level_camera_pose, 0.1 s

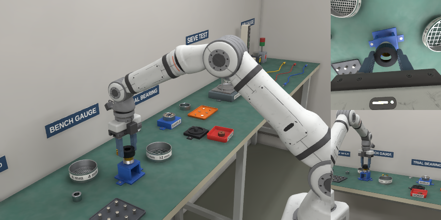R -152 566 1021, 0 100 0, 66 0 75, 49. Camera 675, -1 38 92, 100 3 0
R462642505500600500566500575049

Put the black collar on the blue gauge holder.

R462644506500600500566500575040
